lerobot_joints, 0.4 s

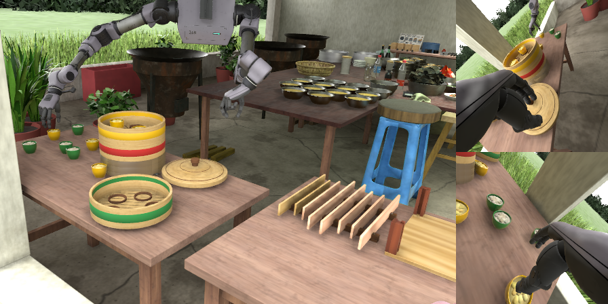R joints -28 66 69 98 -20 -27, 292 -720 102, 0 0 -100, 98 -21 0, 80, tips 15 -1 124, 25 94 125, 5 95 125, -11 40 66, -27 37 59. L joints 36 -5 82 36 -111 -72, 555 130 252, -1 0 -100, 0 100 0, 32, tips 15 -23 125, 23 -70 125, 5 -70 125, -11 -40 66, -27 -38 59. Torso joints 527. Base. Camera 2245 24 711, -94 5 -35, 4 100 5
{"right_j1.pos": -28.2, "right_j2.pos": 66.3, "right_j3.pos": 69.5, "right_j4.pos": 97.6, "right_j5.pos": -20.1, "right_j6.pos": -26.7, "right_grip.pos": 84, "right_thumb_x.pos": 14.7, "right_thumb_y.pos": -1.1, "right_thumb_z.pos": 124.4, "right_index_x.pos": 24.8, "right_index_y.pos": 94.2, "right_index_z.pos": 125.4, "right_middle_x.pos": 5.0, "right_middle_y.pos": 94.5, "right_middle_z.pos": 125.5, "right_ring_x.pos": -11.3, "right_ring_y.pos": 40.2, "right_ring_z.pos": 65.7, "right_little_x.pos": -27.0, "right_little_y.pos": 37.3, "right_little_z.pos": 59.4, "left_j1.pos": 35.6, "left_j2.pos": -5.0, "left_j3.pos": 81.5, "left_j4.pos": 35.6, "left_j5.pos": -111.2, "left_j6.pos": -71.9, "left_grip.pos": 33, "left_thumb_x.pos": 15.0, "left_thumb_y.pos": -23.4, "left_thumb_z.pos": 124.6, "left_index_x.pos": 22.5, "left_index_y.pos": -70.0, "left_index_z.pos": 125.1, "left_middle_x.pos": 5.0, "left_middle_y.pos": -70.1, "left_middle_z.pos": 125.4, "left_ring_x.pos": -11.3, "left_ring_y.pos": -39.9, "left_ring_z.pos": 66.0, "left_little_x.pos": -27.1, "left_little_y.pos": -38.0, "left_little_z.pos": 59.1, "t1.pos": 527.5, "forward.pos": 0.0, "left.pos": 0.0, "turn_left.pos": 0.0}

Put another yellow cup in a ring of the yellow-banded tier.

{"right_j1.pos": -21.7, "right_j2.pos": 62.4, "right_j3.pos": 53.4, "right_j4.pos": 119.8, "right_j5.pos": -28.4, "right_j6.pos": -59.0, "right_grip.pos": 84, "right_thumb_x.pos": 14.8, "right_thumb_y.pos": -1.6, "right_thumb_z.pos": 124.3, "right_index_x.pos": 24.7, "right_index_y.pos": 94.8, "right_index_z.pos": 125.4, "right_middle_x.pos": 5.0, "right_middle_y.pos": 94.7, "right_middle_z.pos": 125.5, "right_ring_x.pos": -11.5, "right_ring_y.pos": 40.4, "right_ring_z.pos": 65.0, "right_little_x.pos": -27.3, "right_little_y.pos": 37.5, "right_little_z.pos": 59.1, "left_j1.pos": 35.6, "left_j2.pos": -5.0, "left_j3.pos": 81.5, "left_j4.pos": 35.5, "left_j5.pos": -111.2, "left_j6.pos": -71.9, "left_grip.pos": 33, "left_thumb_x.pos": 15.1, "left_thumb_y.pos": -23.5, "left_thumb_z.pos": 124.7, "left_index_x.pos": 22.6, "left_index_y.pos": -70.8, "left_index_z.pos": 125.6, "left_middle_x.pos": 5.0, "left_middle_y.pos": -70.2, "left_middle_z.pos": 125.4, "left_ring_x.pos": -11.4, "left_ring_y.pos": -39.9, "left_ring_z.pos": 66.1, "left_little_x.pos": -27.4, "left_little_y.pos": -38.0, "left_little_z.pos": 59.2, "t1.pos": 527.6, "forward.pos": 0.0, "left.pos": 0.1, "turn_left.pos": 0.0}
